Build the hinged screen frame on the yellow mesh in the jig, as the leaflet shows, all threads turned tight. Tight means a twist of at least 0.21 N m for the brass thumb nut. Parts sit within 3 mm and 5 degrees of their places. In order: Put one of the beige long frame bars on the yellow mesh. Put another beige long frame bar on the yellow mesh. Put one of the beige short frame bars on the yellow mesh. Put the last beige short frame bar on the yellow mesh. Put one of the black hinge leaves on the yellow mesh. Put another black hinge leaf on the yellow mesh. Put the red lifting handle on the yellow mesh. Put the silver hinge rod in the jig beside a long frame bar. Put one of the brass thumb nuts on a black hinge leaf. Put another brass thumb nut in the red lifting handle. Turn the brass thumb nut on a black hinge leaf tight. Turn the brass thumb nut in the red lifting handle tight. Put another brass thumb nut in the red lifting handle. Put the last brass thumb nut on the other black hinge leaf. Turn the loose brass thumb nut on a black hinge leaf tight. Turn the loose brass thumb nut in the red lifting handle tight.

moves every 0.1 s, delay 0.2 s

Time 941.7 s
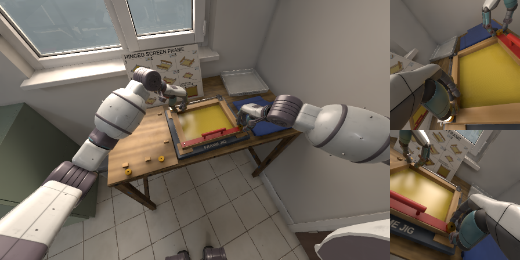C554 R561638358498600502479498598019t522540652i536586656m509573653e661576263 L480639387499600499422499437014t515459653i534426654m509425655e401617283 E492554

Ri498505499 L496487502t491504499
Ri499501500m500506501 L496489502500496500500t495507500i500496501m500496500
Ri500498500 L497496500500488500500t512505501i500493500m500493500
Ri500497500m500501500 L496499500500483500500t514506501i500490500m500490500
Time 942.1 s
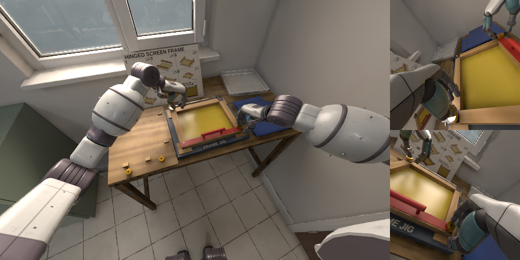C554 R561638358499600502479498598041t522528653i534592654m509588655e661576263 L479633388499600500422499437017t506462652i534425654m509425655e400615284 E492554

L494500500501481500500t511507501i500490500m500490500
L494500499501481500500t505506500
R500500500 L494501499500481500500
L495500500500481500500
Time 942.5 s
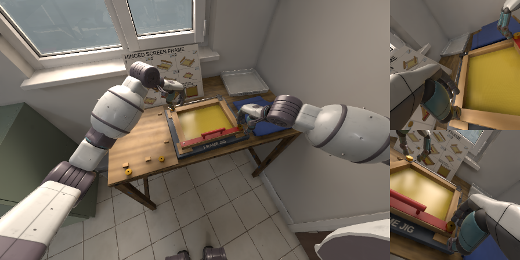C554 R561638358499600502479498598042t522527653i534590654m509589655e661576263 L478632389499600500437499422033t519469653i534415655m509415655e400618282 E492554

L495501500500481501500
L495500500500481501500
L494501499500481501500
L494501499500481500500
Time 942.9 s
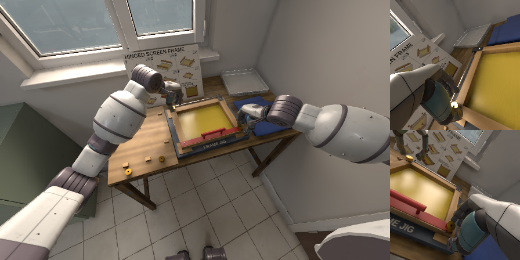C554 R561638358499600502479498598042t522527653i534589654m509589655e661576263 L475633388499600499465499406040t521472653i534412655m509412655e403622279 E492554

L494500500501481500500
L496500500501481501500
L498501499500482501500
L500501500500482501500
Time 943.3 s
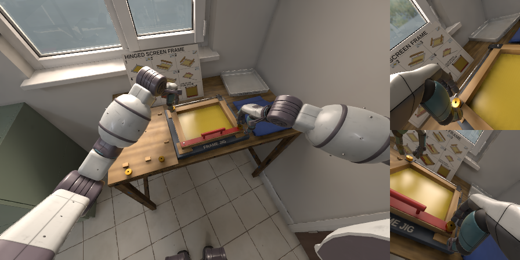C554 R561638358499600502479498598042t522527653i534589654m509589655e661576263 L473633388500600500489500401040t521472653i534412655m509412655e407625277 E492554

L501500500500483501500
L501500500500483501500
L501500500500483500500e515502505
L500500500500482500500
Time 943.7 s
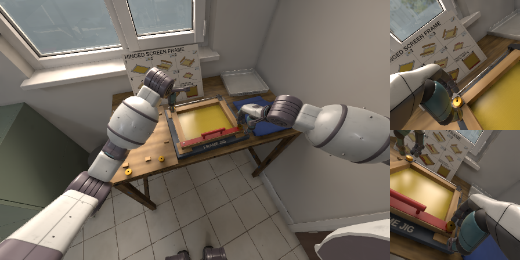C554 R561638358499600502479498598042t522527653i534589654m509589655e661576263 L472633388500600500515500401040t521472653i534412655m509412655e413627278 E492554

L500500500500482501500
L501500500500483501500e513498508
L501500500500483500500e504492512
L500500501500482500500e504492512
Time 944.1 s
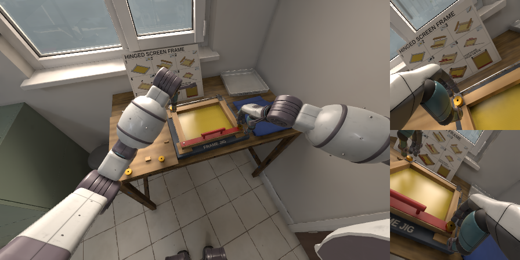C554 R561638358499600502479498598042t522527653i534589654m509589655e661576263 L472633388500600500543500410040t521472653i534412655m509412655e421628280 E492554

L499501500500482501500
L501500500500483501500
L501500500500483500500
L501500500500483500500
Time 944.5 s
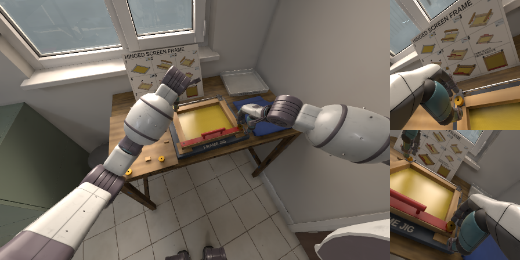C554 R561638358499600502479498598042t522527653i534589654m509589655e661576263 L472633388500600501563500422040t521472653i534412655m509412655e423626284 E492554

L501500501500483500500e544509499
L500500500499487501500e549513493
L501502499499493501500
hold
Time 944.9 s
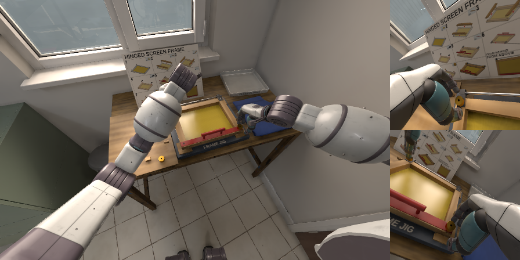C554 R561638358499600502479498598042t522527653i534589654m509589655e661576263 L472632389501600501580500440040t521472653i534412655m509412655e435628285 E492554

hold
hold
hold
R501500500
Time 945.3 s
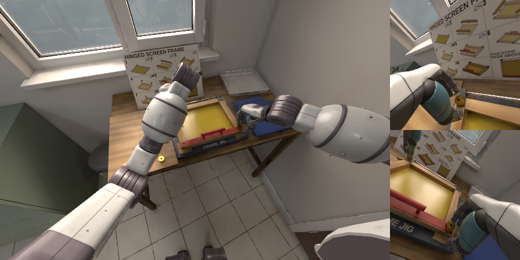C554 R561638358499600502479498598042t522527653i534589654m509589655e661576263 L472633388500600500584500445040t521472653i534412655m509412655e442630284 E492554

hold
R501500500
hold
hold
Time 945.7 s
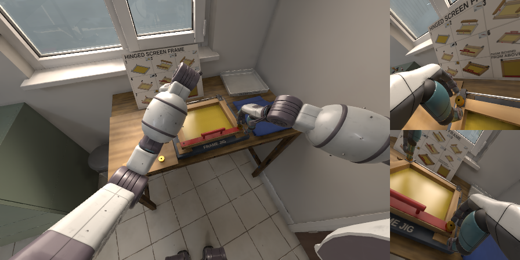C554 R561638358499600502479498598042t522527653i534589654m509589655e661576263 L472633388500600500584500445040t521472653i534412655m509412655e442630284 E492554

hold
L495500500500507500500
L489501501500515500500
L485503502500518500500
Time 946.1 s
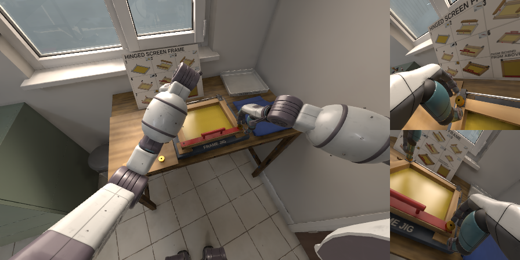C554 R561638358499600502479498598042t522527653i534589654m509589655e661576263 L472633388500600500583500444040t521472653i534412655m509412655e442630284 E492554

L485503502500518500500
L487506501500517499500
L489507501500517499500
L491510501500517499500e469499490
